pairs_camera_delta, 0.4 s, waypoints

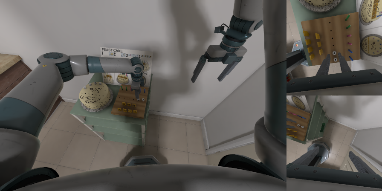R 322 -84 531, 0 59 81, 100 -4 3, 128. L -39 -6 769, -1 59 81, 16 -80 58, 34. Base. Camera 712, 0 -59 -81

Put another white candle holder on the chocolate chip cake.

R: position x=-1 y=+0 z=+0 rotation rx=+0.0 ry=+0.1 rz=-0.1 | L: position x=+0 y=+30 z=+42 rotation rx=+0.2 ry=+0.2 rz=-0.1 | base forward=+0 left=+0 turn_left=+0.0
